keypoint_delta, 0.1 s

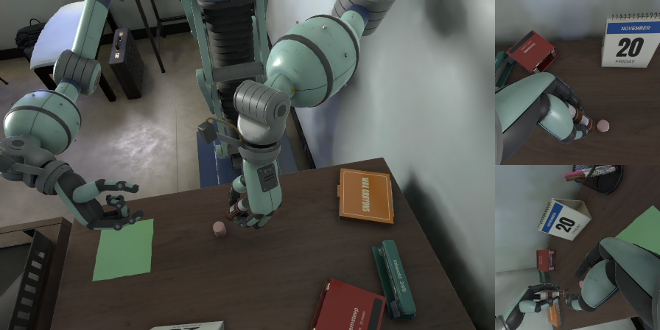R -237 450 244, 99 0 12, 9 69 -72, 18, tips 15 24 124, 16 70 125, 6 44 74, -10 41 66. L -52 495 245, -46 88 15, -46 -38 80, 16, tips 16 -31 124, 24 -62 126, 7 -61 125, -10 -43 56. Camera 598, -6 82 57, 100 7 0

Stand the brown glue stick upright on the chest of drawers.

R495497503497494510500502506t500501500i500500500m500500500r500500500 L487502511566533476551513497t502480493i498513496m499509497r500500500
